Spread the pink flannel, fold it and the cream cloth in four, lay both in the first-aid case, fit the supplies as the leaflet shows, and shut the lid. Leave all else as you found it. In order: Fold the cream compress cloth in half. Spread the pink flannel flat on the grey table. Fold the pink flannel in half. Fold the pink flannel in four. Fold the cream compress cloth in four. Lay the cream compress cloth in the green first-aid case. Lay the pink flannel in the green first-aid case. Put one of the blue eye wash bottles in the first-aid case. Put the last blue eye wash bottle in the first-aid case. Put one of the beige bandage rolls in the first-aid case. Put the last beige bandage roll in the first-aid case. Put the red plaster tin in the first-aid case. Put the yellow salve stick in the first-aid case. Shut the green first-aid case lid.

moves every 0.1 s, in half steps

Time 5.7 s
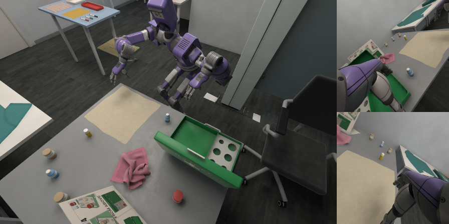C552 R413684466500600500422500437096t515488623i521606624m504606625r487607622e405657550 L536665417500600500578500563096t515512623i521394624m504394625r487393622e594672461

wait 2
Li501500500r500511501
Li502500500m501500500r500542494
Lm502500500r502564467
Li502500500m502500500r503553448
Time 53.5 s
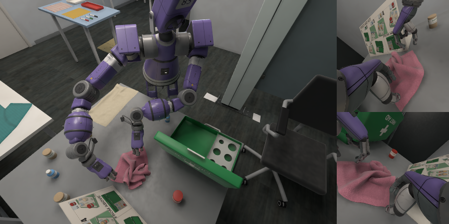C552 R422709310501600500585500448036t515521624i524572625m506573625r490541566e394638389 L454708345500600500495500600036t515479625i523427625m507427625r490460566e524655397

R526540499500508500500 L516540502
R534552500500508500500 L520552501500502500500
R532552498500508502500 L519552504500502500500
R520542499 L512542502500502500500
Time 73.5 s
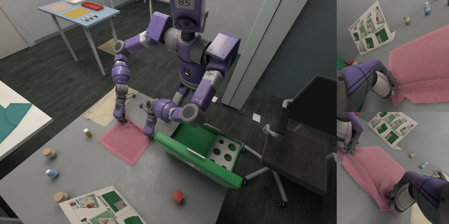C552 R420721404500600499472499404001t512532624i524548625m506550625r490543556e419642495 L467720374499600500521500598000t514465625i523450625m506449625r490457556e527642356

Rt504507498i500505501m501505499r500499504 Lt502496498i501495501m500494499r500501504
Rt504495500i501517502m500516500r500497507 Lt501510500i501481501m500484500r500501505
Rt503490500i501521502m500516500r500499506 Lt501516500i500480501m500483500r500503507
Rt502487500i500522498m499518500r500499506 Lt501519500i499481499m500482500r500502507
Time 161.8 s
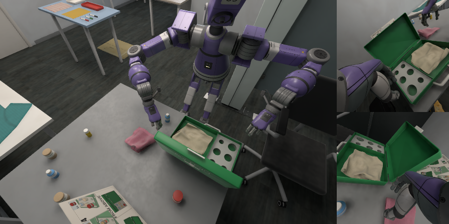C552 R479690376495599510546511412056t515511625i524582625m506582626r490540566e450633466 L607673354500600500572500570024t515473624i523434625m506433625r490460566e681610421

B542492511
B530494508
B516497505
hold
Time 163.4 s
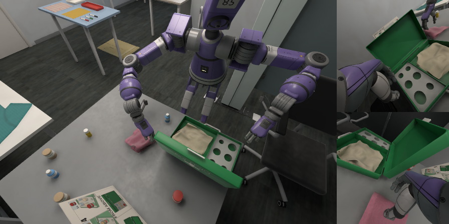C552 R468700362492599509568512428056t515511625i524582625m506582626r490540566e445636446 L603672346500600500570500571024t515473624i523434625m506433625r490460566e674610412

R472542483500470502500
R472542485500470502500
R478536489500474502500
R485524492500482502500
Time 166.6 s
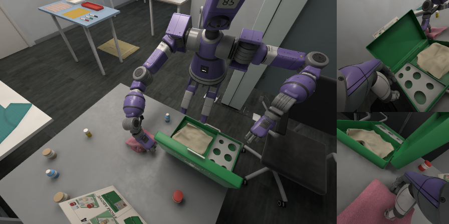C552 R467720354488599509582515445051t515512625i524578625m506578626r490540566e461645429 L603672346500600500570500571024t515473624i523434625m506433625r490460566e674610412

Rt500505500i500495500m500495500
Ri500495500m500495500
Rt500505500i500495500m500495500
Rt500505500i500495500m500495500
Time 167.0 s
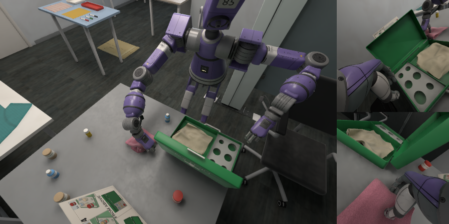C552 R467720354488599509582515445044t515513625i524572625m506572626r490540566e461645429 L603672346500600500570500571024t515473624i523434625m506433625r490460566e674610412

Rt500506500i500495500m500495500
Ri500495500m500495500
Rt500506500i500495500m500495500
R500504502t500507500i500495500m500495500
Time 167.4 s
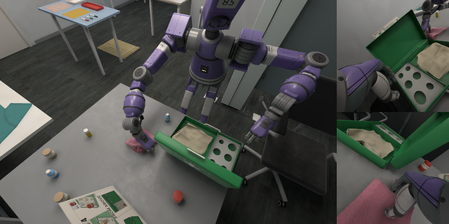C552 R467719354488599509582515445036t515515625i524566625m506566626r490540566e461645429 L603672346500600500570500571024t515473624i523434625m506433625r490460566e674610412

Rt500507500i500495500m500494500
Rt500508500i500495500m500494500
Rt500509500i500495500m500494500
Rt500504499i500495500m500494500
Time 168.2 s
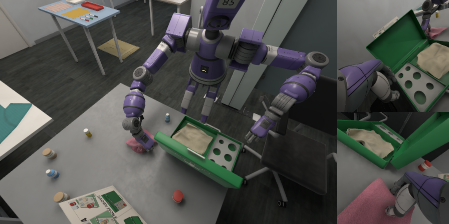C552 R467720354488599509582515445020t514518624i524554626m506553626r490540566e461645429 L603672346500600500570500571024t515473624i523434625m506433625r490460566e674610412

Ri500494500m500494500
Rm500494499
Rt501509499i499497499m500497498
Rt501517497i498495498m499494496r500500498
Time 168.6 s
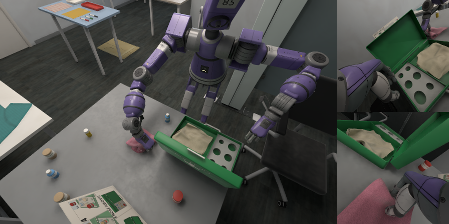C552 R467720354488599509582514445015t514518624i524548625m506549626r490540566e461645429 L603672346500600500570500571024t515473624i523434625m506433625r490460566e674610412

Rt502524495i498494497m499492495r500500497
Rt502523495i498494497m499491495
Rt502522495m499492496r500500497
Rt502523495i498495498m499492497r500500497
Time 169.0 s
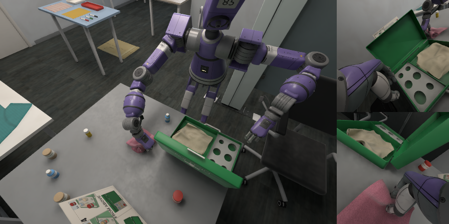C552 R467720354488599509582514444007t514522624i522544623m506546624r490540563e461645429 L603672346500600500570500571024t515473624i523434625m506433625r490460566e674610412

hold
Rr500500497
Rt502523494m498493496r500501497
hold
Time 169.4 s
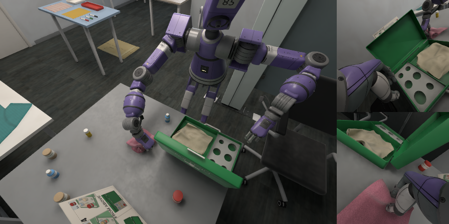C552 R467719354488599509582515444007t515524625i523545624m507546625r490540559e461645429 L603672346500600500570500571024t515473624i523434625m506433625r490460566e674610412

Rr500501497
Rr500501498
hold
Rr500501499
Rr500501499
Rr500501499
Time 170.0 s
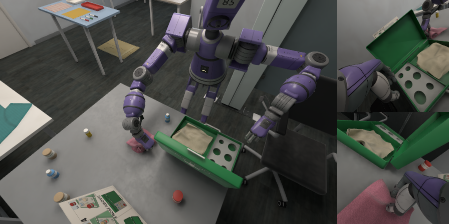C552 R467719354488599509582514445007t515524625i523545624m506546625r490543556e461645429 L603672346500600500570500571024t515473624i523434625m506433625r490460566e674610412

hold
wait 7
R500500500
R498486502
R495468505
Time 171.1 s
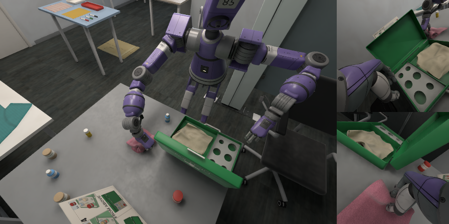C552 R467717354488599509582514445006t515524625i523546624m506546625r490543556e460645429 L603672346500600500570500571024t515473624i523434625m506433625r490460566e674610412

R491454507500500498500e470476518
R485444512498500496500i498493497
R474430519495500495500
R465416527495500493500
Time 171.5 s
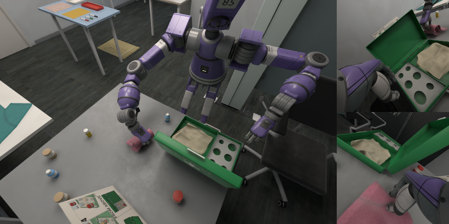C552 R463704357491599506582511444006t515525625i523545624m506546625r490543556e453639435 L603672346500600500570500571024t515473624i523434625m506433625r490460566e674610412

R462408531495500493500t502522494
R460404533495500493500
R460408531495500491500e465460541
R459406529495500491500
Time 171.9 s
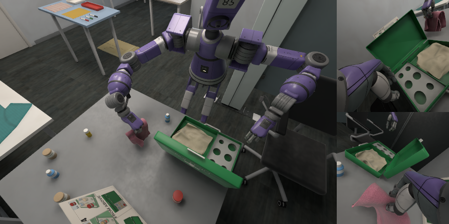C552 R455683364497600502583503444006t515525625i523546624m506546625r490543556e444632445 L603672346500600500570500571024t515473624i523434625m506433625r490460566e674610412

R469426526497500492500
R476444519497500494500
R485466510
hold
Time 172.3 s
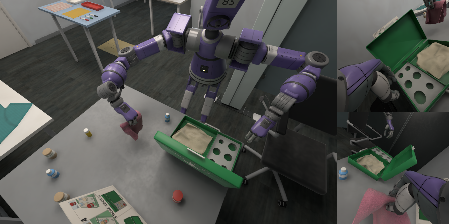C552 R451673368500600500583500444006t515525625i523546624m506546625r490543556e440627450 L603672346500600500570500571024t515473624i523434625m506433625r490460566e674610412

hold
hold
hold
hold
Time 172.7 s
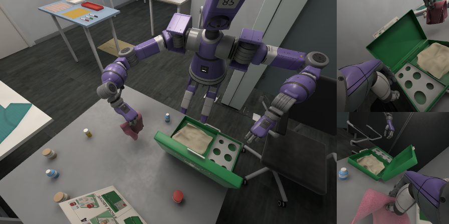C552 R451673368500600500583500444006t515525625i523546624m506546625r490543556e440627450 L603672346500600500570500571024t515473624i523434625m506433625r490460566e674610412

hold
hold
hold
hold
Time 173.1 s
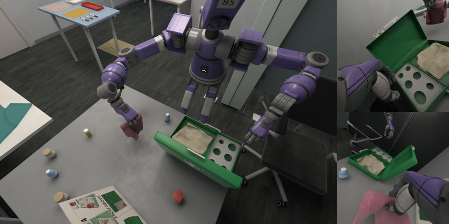C552 R451673368500600500583500444006t515525625i523546624m506546625r490543556e440627450 L603672346500600500570500571024t515473624i523434625m506433625r490460566e674610412

hold
hold
hold
hold
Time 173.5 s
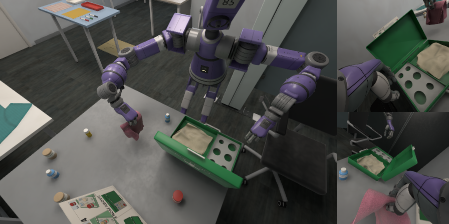C552 R451673367500600500583500444006t515525625i523546624m506546625r490543556e440627450 L603672346500600500570500571024t515473624i523434625m506433625r490460566e674610412

hold
hold
hold
hold
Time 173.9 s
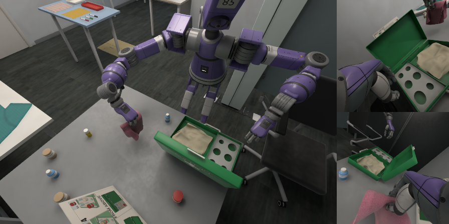C552 R451673367500600500583500444006t515525625i523546624m506546625r490543556e440627450 L603672346500600500570500571024t515473624i523434625m506433625r490460566e674610412

hold
hold
hold
hold
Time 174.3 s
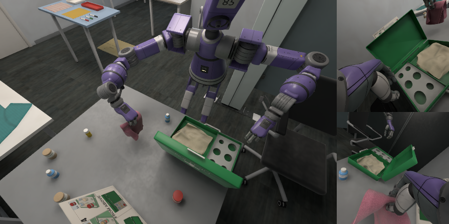C552 R451673367500600500583500444006t515525625i523546624m506546625r490543556e440627450 L603672346500600500570500571024t515473624i523434625m506433625r490460566e674610412

hold
hold
hold
hold
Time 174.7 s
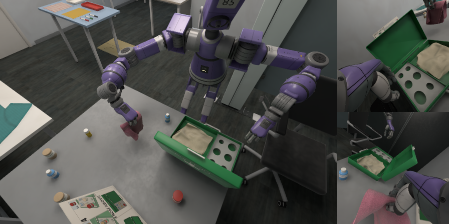C552 R451673368500600500583500444006t515525625i523546624m506546625r490543556e440627450 L603672346500600500570500571024t515473624i523434625m506433625r490460566e674610412

hold
hold
hold
R523488503500498500500
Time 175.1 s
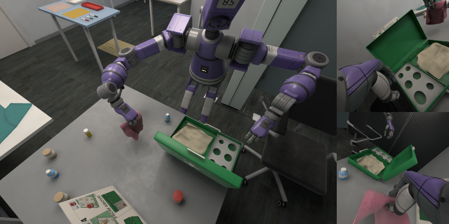C552 R451673367500600500583500444006t515525625i523546624m506546625r490543556e440627450 L603672346500600500570500571024t515473624i523434625m506433625r490460566e674610412

R547476508498496502500
R568466512496496502500
R580464512496496502500
R590468513496496502500e493486511
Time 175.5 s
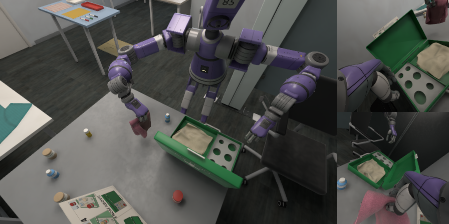C552 R466666370498600497584500447006t515525625i523546624m506546625r490543556e439626453 L603672346500600500570500571024t515473624i523434625m506433625r490460566e674610412

R597474514496496502500
R599484514496496502500
R599494514496496502500
R599506514494496501500
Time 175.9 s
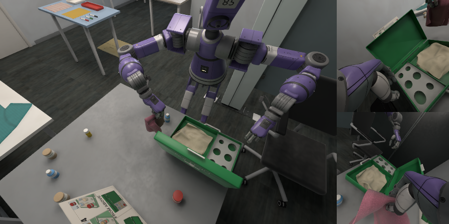C552 R487663372495600494586501449006t515525625i523546624m506546625r490543556e439625452 L603672346500600500570500571024t515473624i523434625m506433625r490460566e674610412

R599516514494494501500
R595526514496494502500
R590534513496496502500
R588544513496496502500e520524469
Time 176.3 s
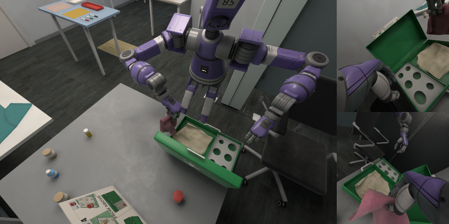C552 R508670375494599491588501452006t515525625i523546624m506546625r490543556e442629447 L603672346500600500570500571024t515473624i523434625m506433625r490460566e674610412

R586550509496496502500
R581552502498496500500
R578558494
R568564479503500496500
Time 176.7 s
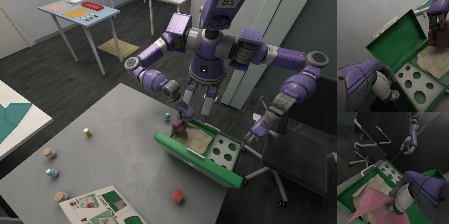C552 R525682375494599490589501454006t516525625i524546624m506546625r490543556e449637439 L603672346500600500570500571024t515473624i523434625m506433625r490460566e674610412

R563570470507500495500
R554572465509500495500
R552574465509500493500
R548574468507500493500
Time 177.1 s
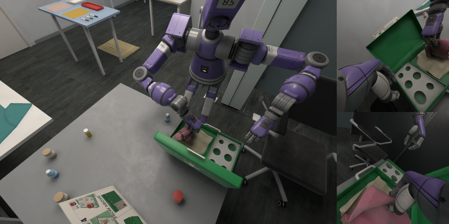C552 R537698368498600498589500454006t516525625i524546624m506546625r490543556e461646430 L603672346500600500570500571024t515473624i523434625m506433625r490460566e674610412

R547570470505500495500e553528471
R541560473504500498500
R535548477
R530538480
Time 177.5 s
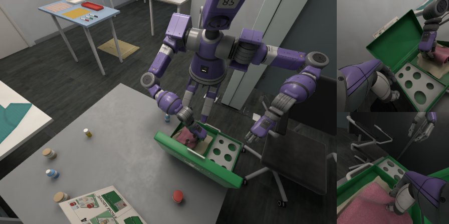C552 R545709363500600500589500454006t516525625i524546624m506546625r490543556e472651424 L603672346500600500570500571024t515473624i523434625m506433625r490460566e674610412

R524530483
R515518490
hold
hold
hold
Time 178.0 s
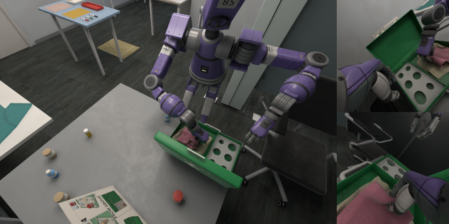C552 R548713360500600500589500454006t516525625i524546624m506546625r490543556e476653423 L603672346500600500570500571024t515473624i523434625m506433625r490460566e674610412

hold
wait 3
L476504505500502500500t500503500i500497500m500498500
Rt501516497i499500500m500500498r500499502 L449510510500506500500t500508500i500491500m500492500
R500500500t500503499i502515502m501516501r500498506 L423514516500510500500t500513500i500486500m500487500
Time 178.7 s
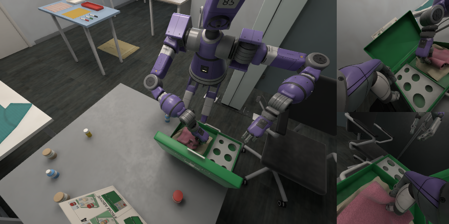C552 R548713360500600500589500454006t516526625i524547625m506547625r490543556e476653423 L598673347500600500572500570030t515476624i523431625m506431625r490460566e673610409

Rt499493500i501526502m501526501r500498506 L408518520500512500500t500515500i500485500m500485500
Rt499490500i500526500m500522500r500499506 L400522525500514500500
Rt499488500i499520498m500518499r500499506 L397524529500516500500
Rt500495500i499509499m500508499 L401526533500518500500
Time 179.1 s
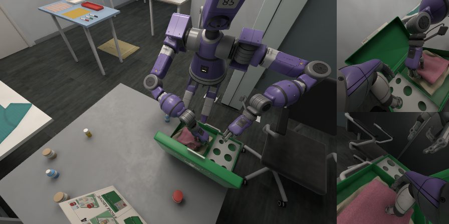C552 R548713360500600500589500454040t515519624i524574626m506573626r490540564e476653423 L577678352500600500578500562058t515490624i523417625m506416625r490460566e664611393

Ri499502500 L406528538500520500500e444510426
Ri500499500 L407532546500522502500e437514429
R500496500 L413532549498522502500e434520438
R500476500 L416532557500524500500
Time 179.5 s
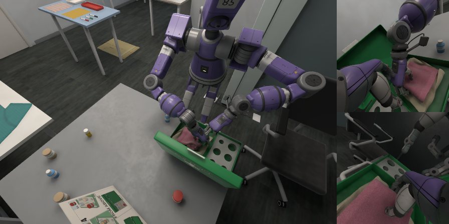C552 R548713360500600500589500454044t515517624i524576625m506577625r490540566e476653423 L560684360500600500586500551059t515490624i523416625m506416625r490460566e651615378

R500450500 L417532563500524500500i501496501
R500418498500504498500 L414540581504526499500i505488502m502495501
R500500500500500500500 L500500500500500500500i508480503m502489503
R515504488 L525504489504494499500i510472503m502484504
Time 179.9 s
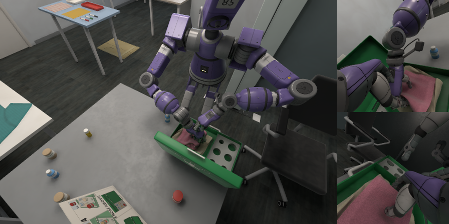C552 R543712364506600495587493452044t515517624i524576625m506577625r490540566e469655430 L546684366498600494591504541046t515491624i517434622m505426622r490460566e642618371

L526506483i511471502m503483504
Li509477500m502490502
R503492496 Li506488499m500501500
Li506492500m499505500
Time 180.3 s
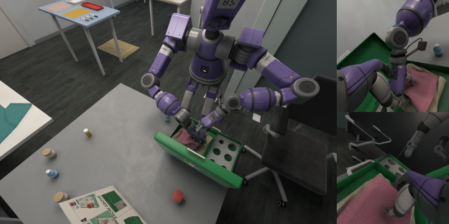C552 R544714363503600498588496453044t515517624i524576625m506577625r490540566e471655428 L549684363498600494589504544066t515491624i524409625m507410626r490460566e645617373

Li505494499
R508490497503498506500 Li505495500
L504504501i505497499
L520496496i505498500
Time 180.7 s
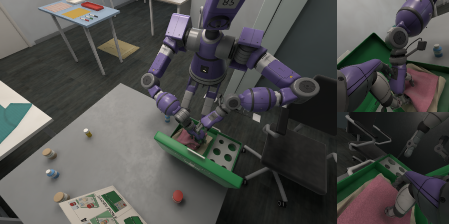C552 R544714363503600499588496453044t515517624i524576625m506577625r490540566e471655428 L550684363498600495590504544064t515491624i525409625m506415626r490460566e645617373

L539488487i504499500
L556484479504496498500i502503500
R504496498 L567484469504490498500i498506500
R511490493505500507500 L574486464506482497500i496507500
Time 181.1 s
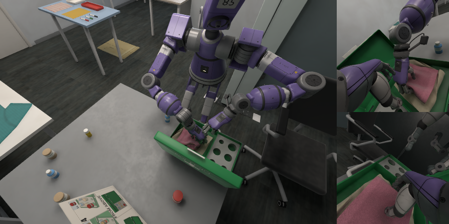C552 R545713363501600499588499453044t515517624i524576625m506577625r490540566e472654426 L560681359499600497588502547063t515491624i528410625m506415626r490460566e654614380

R519478488507498509500 L574490466506478497500i496506500
R515458490 L567492471506480497500i497504500
R507444495 L550494478506486497500
R502440498 L527496487502492498500
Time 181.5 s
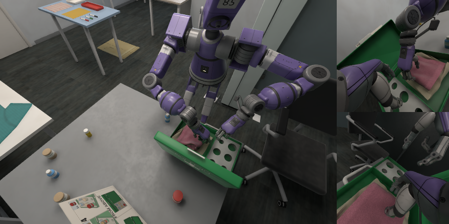C552 R547704361497600502589503454044t515517624i524576625m506577625r490540566e474650421 L574679353501600501581498559060t515491624i524416625m506415626r490460566e662612390

R502450500
R500470500
R500490500
hold
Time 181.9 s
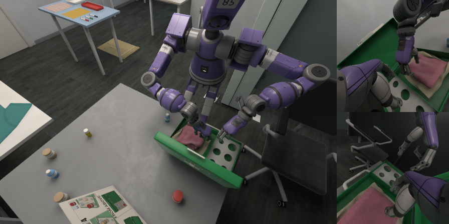C552 R547698361497600502589504454044t515517624i524576625m506577625r490540566e473647420 L575679353502600501580498560060t515491624i524416625m506415626r490460566e663612390

hold
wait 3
R479496511500508500500
R457490524500514500500 L496500502
R434484537498520500500e435490546 L475504509500504500500
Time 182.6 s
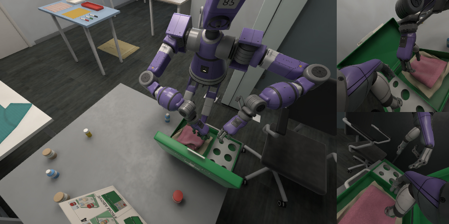C552 R543697363497600502586503449044t515517624i524576625m506577625r490540566e469647423 L575679353502600501580498560060t515491624i524416625m506415626r490460566e663612390

R421482544498524500500 L452510518500508500500
R412482549500528500500 L427518531502512500500e450502442
R408480552502530500500 L409522542500516500500e433508430
R408478550500528500500 L401522547498520502500
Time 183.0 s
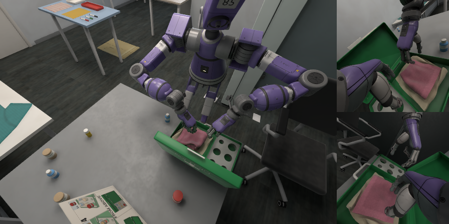C552 R525692373498600502574503433044t515517624i524576625m506577625r490540566e453644438 L560682359502600501585498552060t515491624i524416625m506415626r490460566e653613379

R408480550500528500500 L402524553500520502500
R410480550500528500500 L404522556500518500500
R410480550500528500500 L407522560500518500500e405530450
R410480550500528500500 L407522562500518502500e402530458
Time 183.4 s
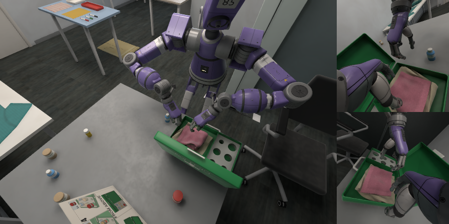C552 R508688383498600501561502421044t515517624i524576625m506577625r490540566e442639458 L542687369502600501591498541060t515491624i524416625m506415626r490460566e633619366

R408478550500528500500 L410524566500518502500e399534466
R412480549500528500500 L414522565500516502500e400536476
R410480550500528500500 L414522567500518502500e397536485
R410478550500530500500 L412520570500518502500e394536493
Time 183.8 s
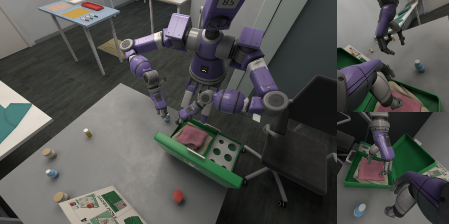C552 R488684394499600501543501410044t515517624i524576625m506577625r490540566e436628479 L523692384501600501596499529060t515491624i524416625m506415626r490460566e611627361

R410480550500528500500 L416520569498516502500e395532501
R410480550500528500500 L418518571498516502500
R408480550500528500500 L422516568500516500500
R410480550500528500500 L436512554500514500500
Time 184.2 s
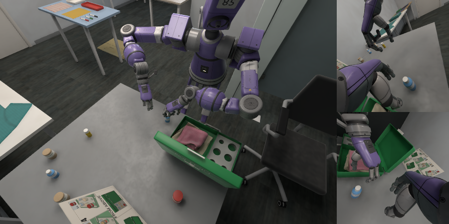C552 R466679406499600501520501402044t515517624i524576625m506577625r490540566e437614498 L503696400501600500599499516060t515491624i524416625m506415626r490460566e589633363

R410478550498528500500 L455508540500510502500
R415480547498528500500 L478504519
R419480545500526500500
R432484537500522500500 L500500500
